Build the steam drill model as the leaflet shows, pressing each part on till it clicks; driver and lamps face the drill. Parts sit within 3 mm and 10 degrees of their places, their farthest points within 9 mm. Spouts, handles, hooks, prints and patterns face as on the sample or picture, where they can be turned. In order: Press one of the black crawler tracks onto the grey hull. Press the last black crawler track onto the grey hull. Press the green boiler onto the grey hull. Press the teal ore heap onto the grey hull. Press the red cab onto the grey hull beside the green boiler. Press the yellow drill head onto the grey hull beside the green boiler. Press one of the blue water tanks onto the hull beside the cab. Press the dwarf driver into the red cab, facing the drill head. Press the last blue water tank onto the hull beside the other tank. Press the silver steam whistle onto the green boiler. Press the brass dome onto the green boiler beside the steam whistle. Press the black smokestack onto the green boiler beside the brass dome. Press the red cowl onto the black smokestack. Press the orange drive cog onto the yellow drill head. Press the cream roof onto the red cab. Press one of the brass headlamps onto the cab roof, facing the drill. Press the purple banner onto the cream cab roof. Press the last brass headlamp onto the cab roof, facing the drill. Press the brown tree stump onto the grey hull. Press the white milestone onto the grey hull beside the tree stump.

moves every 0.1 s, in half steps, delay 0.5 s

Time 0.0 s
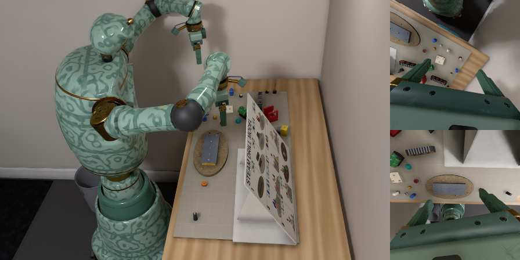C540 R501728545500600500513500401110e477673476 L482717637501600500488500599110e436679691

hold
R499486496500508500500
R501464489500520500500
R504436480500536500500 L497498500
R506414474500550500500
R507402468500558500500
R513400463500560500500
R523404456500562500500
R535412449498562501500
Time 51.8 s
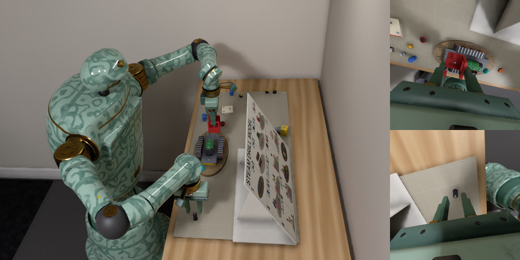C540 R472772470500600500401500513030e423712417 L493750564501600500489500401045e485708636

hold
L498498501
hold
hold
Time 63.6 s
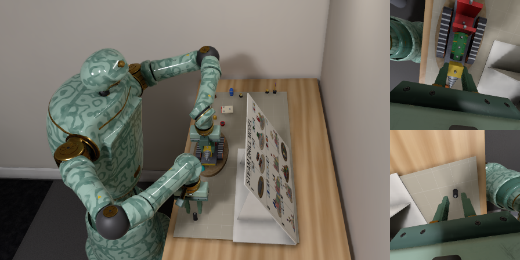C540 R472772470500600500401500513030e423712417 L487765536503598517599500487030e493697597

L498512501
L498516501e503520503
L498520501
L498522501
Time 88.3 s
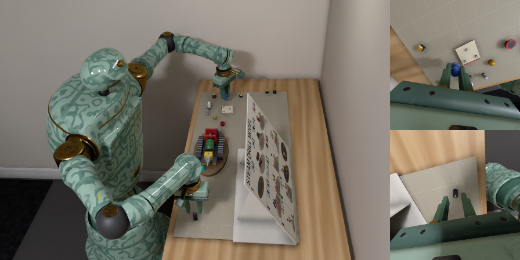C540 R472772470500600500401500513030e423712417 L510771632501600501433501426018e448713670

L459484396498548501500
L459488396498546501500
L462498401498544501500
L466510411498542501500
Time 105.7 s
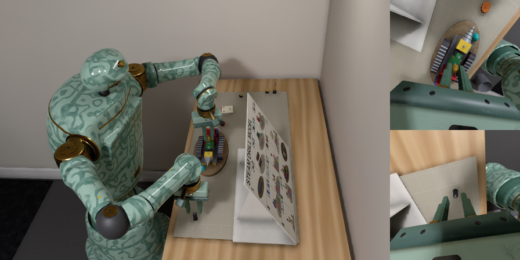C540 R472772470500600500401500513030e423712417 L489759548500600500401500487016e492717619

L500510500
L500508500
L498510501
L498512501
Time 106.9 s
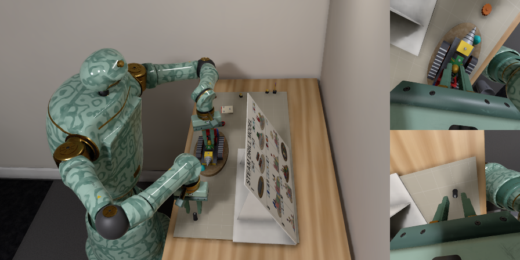C540 R472772470500600500401500513030e423712417 L488766548503599490401502487016e489726624

L498502501501500502510
L498502501500500500508
hold
hold
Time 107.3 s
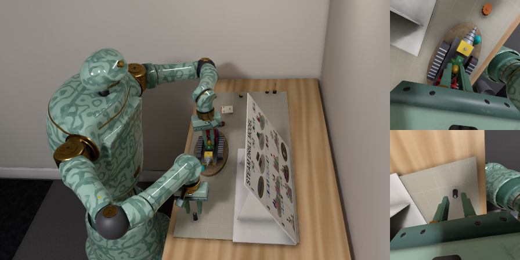C540 R472772470500600500401500513030e423712417 L488766548503599490401502487016e489726625

hold
hold
L498496501
L498482501503500500500
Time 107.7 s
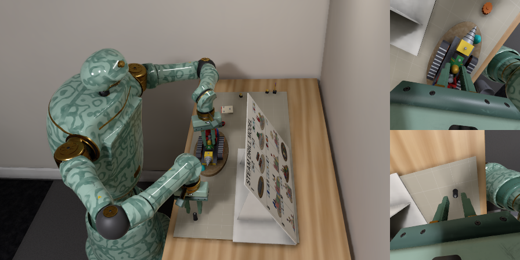C540 R472772470500600500401500513030e423712417 L488766548502599490401501487024e489726625

L500470500504500502500
L502472499510500502500
L502484499517500504500
L500492497514500504500
L499496498506500500500
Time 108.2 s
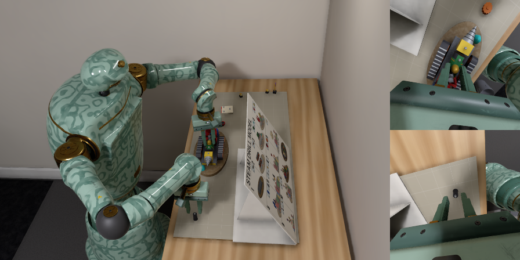C540 R472772470500600500401500513030e423712417 L488766549502599490401501487024e489726625

hold
L500500503500500500476
hold
hold
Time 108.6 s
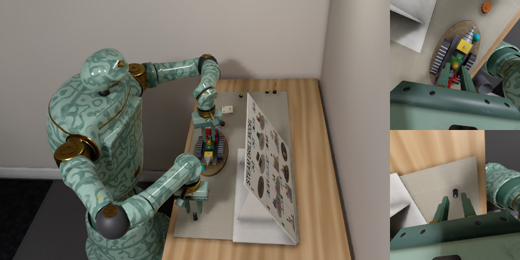C540 R472772470500600500401500513030e423712417 L489761548500600497401500487024e491719621

hold
hold
hold
hold
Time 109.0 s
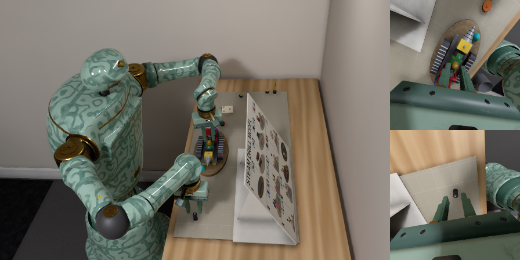C540 R472772470500600500401500513030e423712417 L489761548500600500401500487006e492718619

L497504500
L497510500
L499516498
L500524500
L498532501
L500536503
L498536501
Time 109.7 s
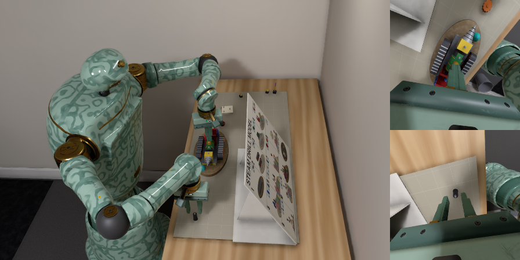C540 R472772470500600500401500513030e423712417 L489761548500600500401500487000e492718619

hold
hold
R504518502 L498520501
R503538503 L500502503
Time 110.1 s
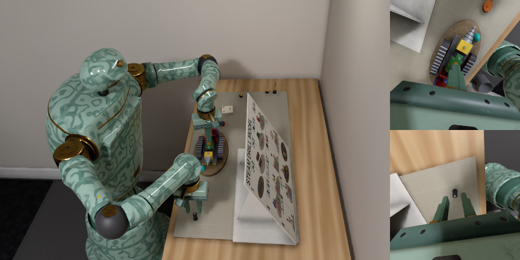C540 R472771470500600500401500513030e423712417 L489762548501600499401501487000e492719620

R501540502 L503484513501498502500
R498530501 L508470530500496500539
R498518501 L516472562499492498500
R498512501500500500471 L528486592500488500500
L534498610500486500500
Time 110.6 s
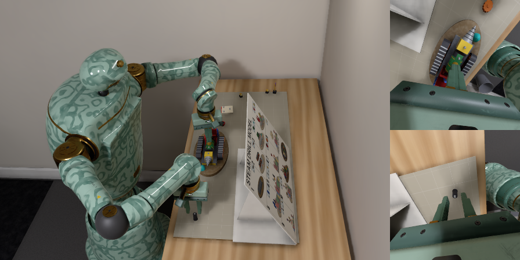C540 R472772470500600500401500513030e423713417 L489762548501600500401501487000e492719619

L535506615500486500500
L534516613500484500500
L534526608503484500500
L529546596503486500500
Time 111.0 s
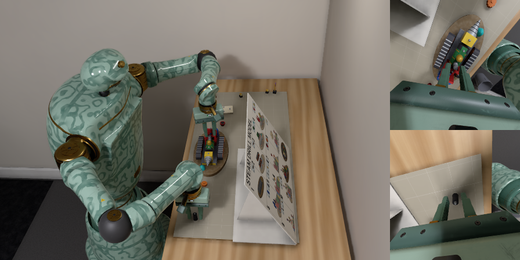C540 R472780470500600500401500513030e423717417 L491757555500600500401500484037e490716626

R500498503 L524566577502486499500
R501482510 L515568548502488499500
R504464523 L505556522500492500500
R513458552 L500538506
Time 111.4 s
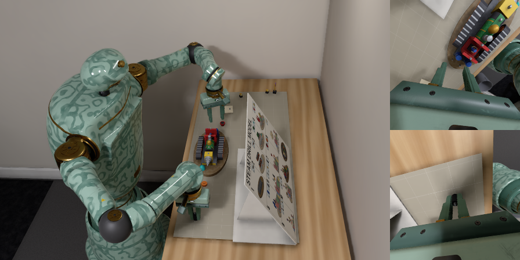C540 R473781470500600500401500513012e423717417 L497758576500600499403500474039e477717647

R518460579 L498522501
R521462598
R521466605
R521468605
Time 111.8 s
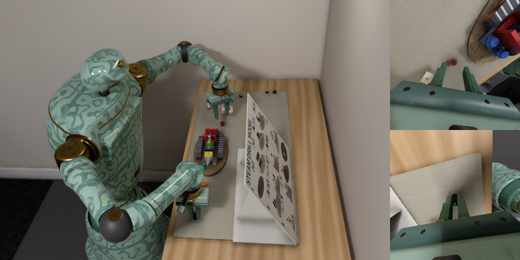C540 R473779471500600500401500513012e424716418 L504771595500600500407500463039e467721657

R523470607
R521470605
R521470605
R521470605
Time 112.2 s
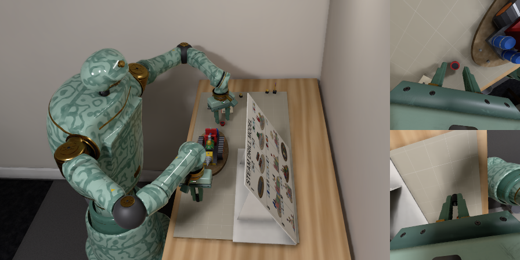C540 R476771486499600499401500513012e435712427 L504777596500600500408500462039e466723658

R521472605
R523476601e526494596
R521482595
R514496572
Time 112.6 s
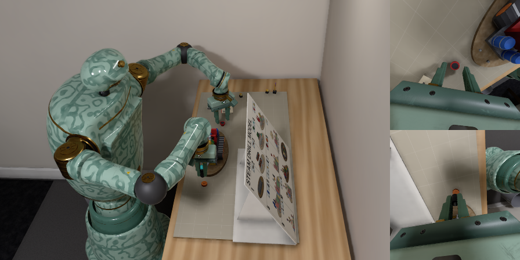C540 R481764509499600499401499513012e448709445 L504777596500600500408500462039e466723658

R511508546
R506514519
R501512504
R500508500
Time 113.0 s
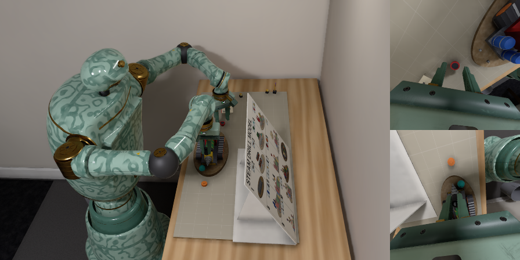C540 R485758532499600499401499513012e456706466 L504777596500600500408500462039e466723658

hold
hold
hold
hold
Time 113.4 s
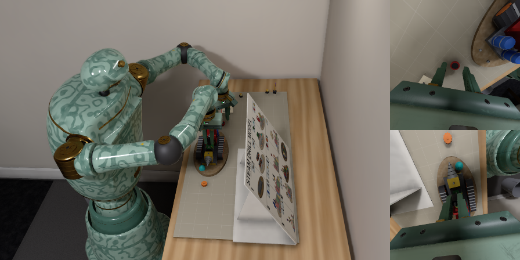C540 R488759543499600499401499513012e458706477 L504777596500600500408500462039e466723658

hold
R499498498
hold
R497498500
R497498500
hold
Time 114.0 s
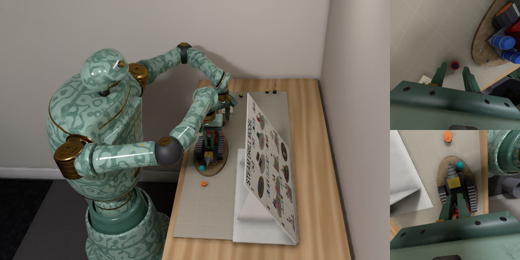C540 R488760543499600500401499513012e458707477 L504777596500600500408500462039e466723658

hold
R496506501
R491514502
R494514502499500498500
R498512501
R498510501
R497510500
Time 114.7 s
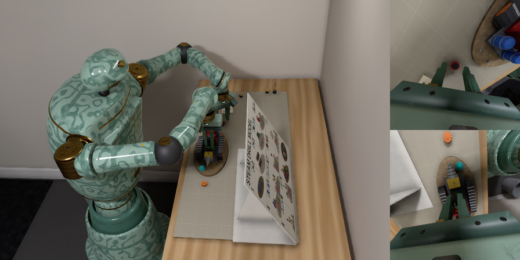C540 R488760543499600500401499513012e458707477 L504777596500600500408500462039e466723658

R497510500
R497514500
R497520500
R497524500
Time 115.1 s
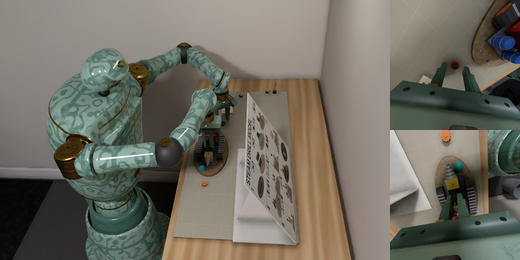C540 R487763543500600499401500513012e458708477 L504777596500600500408500462039e466723658

R497526500
hold
hold
hold
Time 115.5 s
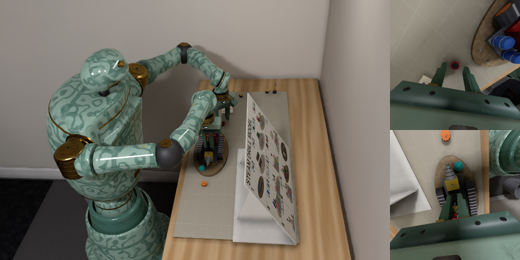C540 R487764543501600499401501513012e458709477 L504776596500600500408500462039e466723658

R497514500 L501512502
R497504500 L501524502
R497502500 L501522502
R497502500498500501511 L500514500
L500510500
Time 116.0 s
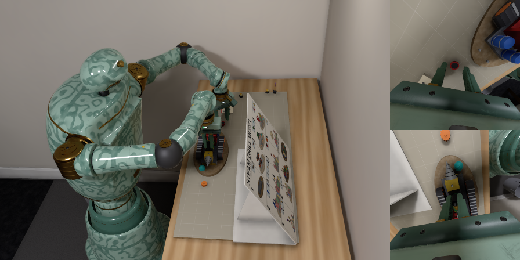C540 R487764544501600500401501514012e458709477 L503777596500600500408500462039e466723658

L500508500500500500461
hold
hold
hold
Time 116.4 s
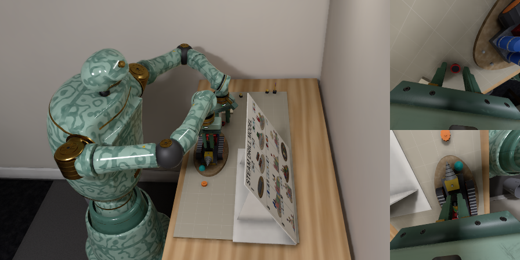C540 R487764544500600499401500513012e458709477 L504781596500600500408499462039e466724658

R500494500
R500474500
R498452494
R492450460
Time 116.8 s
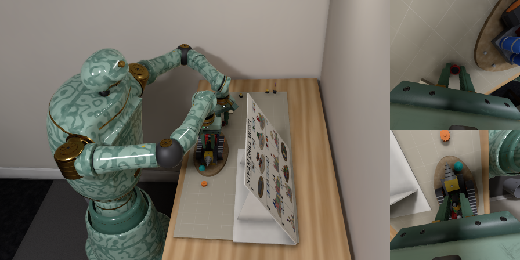C540 R487765543500600499401500513023e458709477 L504782596500600500408500462021e466725658

R486462422501500502515e486486419 L497496500
R483486396 L497476497
R481508385 L498454491
R479520383 L493432477
R479524383 L486420456
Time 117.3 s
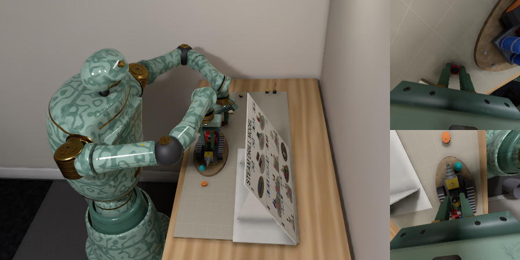C540 R487761543500600499401500513023e458706477 L504782596500600500408499462021e466725658

R479526383500500500500 L480424430
R479526383 L474438411
R480524388 L469454403
R482520399e440514430 L468464398
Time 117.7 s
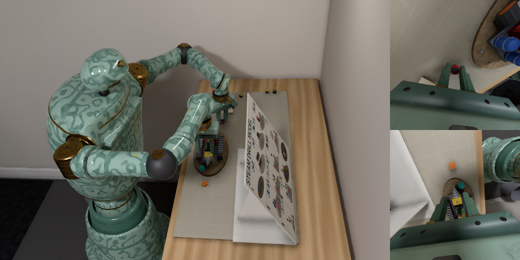C540 R484756523500600500401500513038e453704457 L504777596500600499408500462021e466723658

R485514424 L467468397
R490510448 L467470397
R494506474 L470474400
L472482406
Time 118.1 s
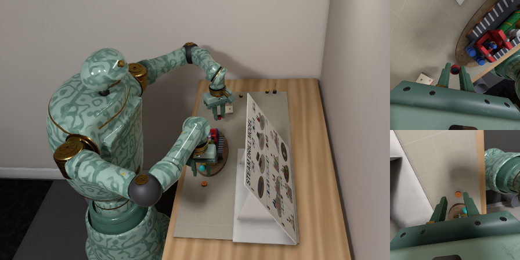C540 R480761498500600500401500513038e442707436 L500762582500600500408500462021e475719649

L477496427
L484508453
L492514478
L498512494
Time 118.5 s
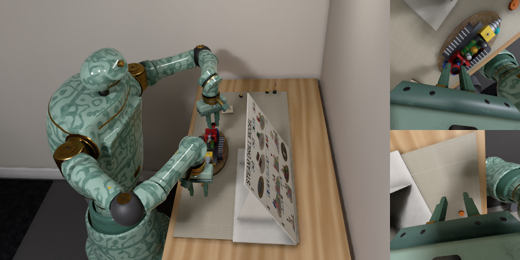C540 R477764482500600500401500513038e432709424 L494755563500600500408500462021e488714630

L500506500
hold
L498500501
hold
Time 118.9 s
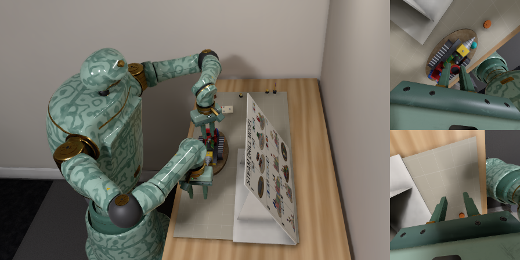C540 R477765480500600500401500513038e431709423 L488753545500600500408500462021e493711615

hold
L498502501502500499500
L498506501
L498508501
L498510501
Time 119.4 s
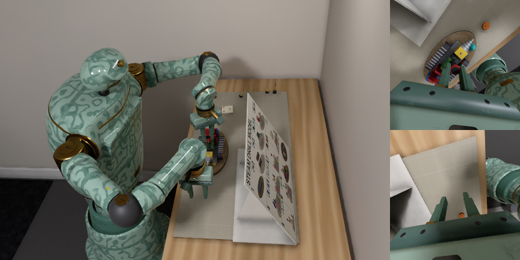C540 R477765480500600500401500513038e431709423 L488755543500600500408500462021e493713614

L498510501
L498508501
L498510501
L500514500
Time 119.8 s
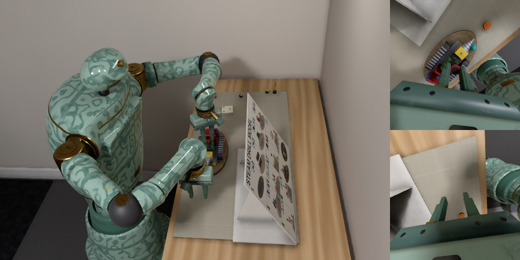C540 R477765480500600500401500513038e431709423 L488756543500600500408500462021e493713614

L500520500
L498524501
L498526501
hold
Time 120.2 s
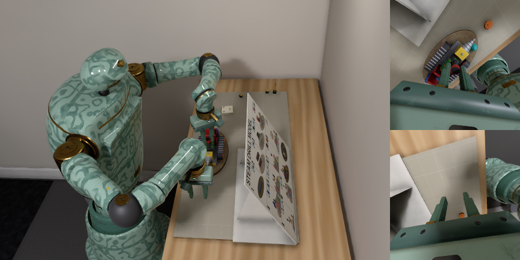C540 R477765480500600500401500513038e431709423 L488758543500600500408500462021e493715614

hold
hold
L498512501
L498504501
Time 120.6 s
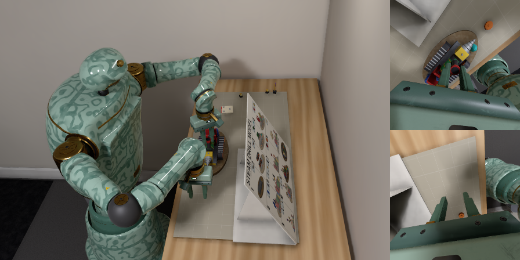C540 R476765480500600500401500513038e431709424 L488758543501600500408501461021e493715614

L498502501
R500498500 L498502501500502500511
hold
hold
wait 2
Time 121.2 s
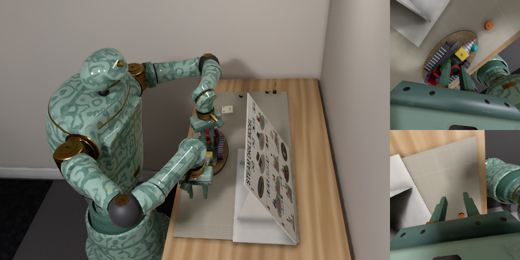C540 R477765480500600500401500513038e431709423 L488759543500600500408500461021e493715614

hold
R498498504 L500494500
R501494520 L500476500
R505492543 L501458507500496500500
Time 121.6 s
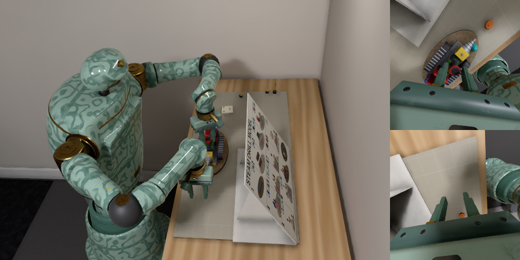C540 R477765480500600500401500513038e431709423 L488759543500600500408500462032e493715614

R509506572 L511460541500484500500
R511524593 L521476577500472500535
R512536600 L526500599500462500500
R511540593 L527518603500458500500
R507540567 L527526603501458502500
R503536540 L529528602503458500500
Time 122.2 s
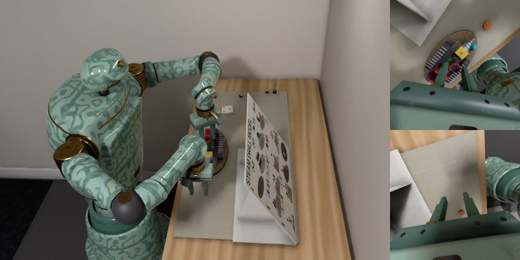C540 R477764484500600500401500513038e434708426 L488754544500600500408500461032e493712615

R501528517 L529530602503458500500
R500518506 L526530601500458500500
L527530603500458500500
R499502498 L527530603502458499500
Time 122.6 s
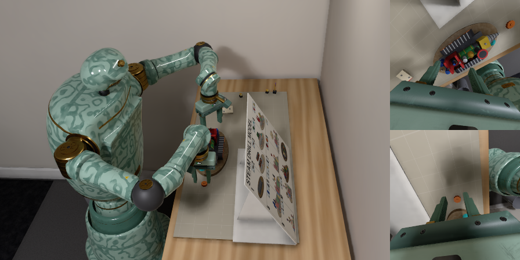C540 R480769502500600499401500513038e446713441 L493753560501600500419500442067e486710634

R499500498 L529530602502458499500
L528532600502458499500
L528534597502460499500
L526534589500464500500
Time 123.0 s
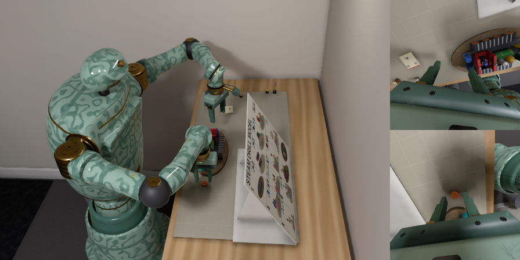C540 R481777510500600500401500514038e448717445 L500760585500600500444499417067e473714652

L518534564500472500500
L510532539502482499500
L503524519502490499500
L500516506
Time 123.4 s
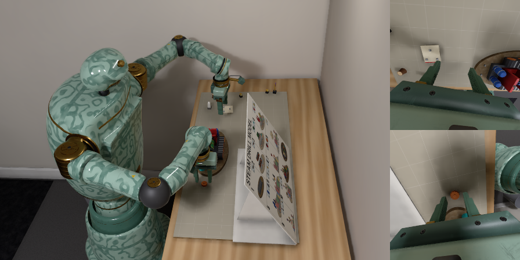C540 R480777510500600500401500514038e448717445 L506767607500600500473500404067e460715663

hold
hold
hold
hold
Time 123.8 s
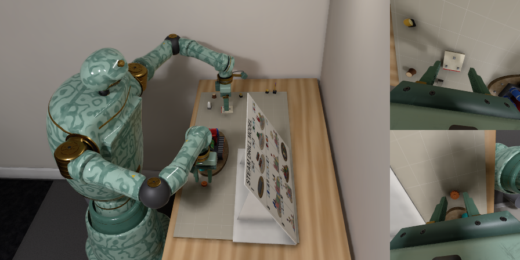C540 R480777510500600500401500514038e448717445 L510774621500600499495499400067e454715667

hold
R500514500
R500530500
R500528500
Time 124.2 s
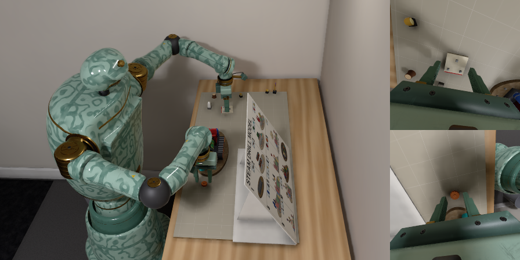C540 R480777510500600500401500514038e448717445 L510777622500600500496500400067e453715667

R500514500
hold
R497502500
R497500500500498500462
hold
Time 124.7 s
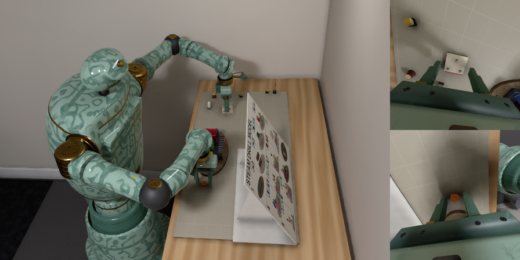C540 R481781510500600500401500514038e448719445 L510776622500600500496500400067e453715667

R500498500500500500500
hold
hold
hold
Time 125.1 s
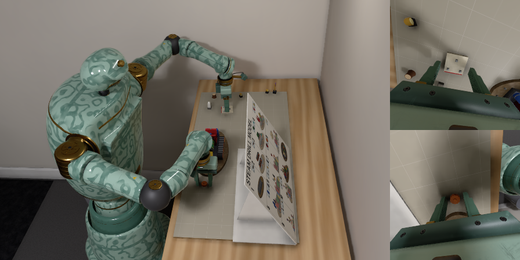C540 R481782510500600500401500514038e448720445 L510776622500600500496500400067e453715667

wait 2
R498496501
R500478506
R503456513
R506436532e515470524
R510426552 L500500500
R513420565 L500500500
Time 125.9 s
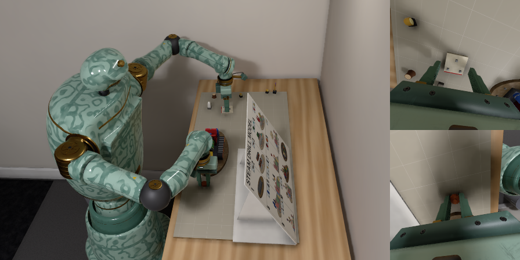C540 R481782510500600500401500513021e448720445 L510776622500600500496500400067e453716667

R516418571
R514422572
R513434568
R511458553
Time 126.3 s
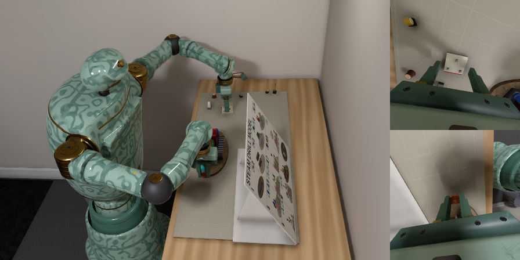C540 R482772515500600500401500513021e450716448 L510776622500600500496500400067e454716667

R507484536
R504500517
R501508504
hold
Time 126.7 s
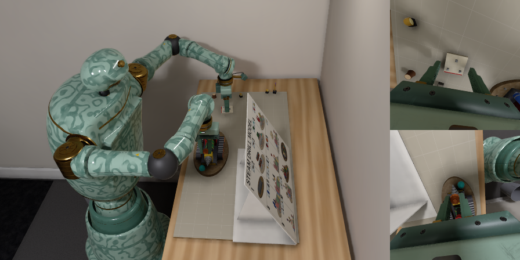C540 R485755530500600499401500513021e455705462 L510777622500600500496500400067e454716667

hold
hold
hold
hold
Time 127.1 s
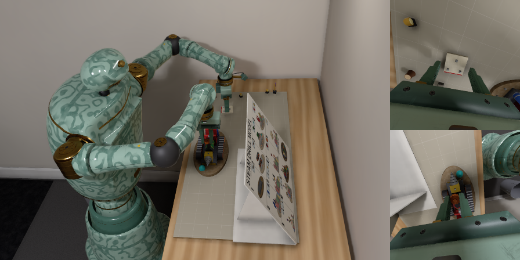C540 R486752537500600500401500513021e456702470 L510777622500600500496500400067e454716667

R497516500
R497534500
R500542500
R500542500
R497538500
R497530500
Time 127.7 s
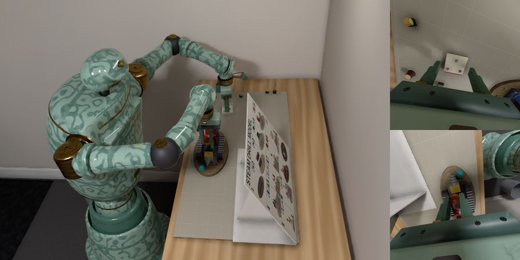C540 R486753537500600500401500513021e456702470 L510777622500600500496500400067e454716667

R499520498
R500512500e499518496
R498510501e499516498
R498510501
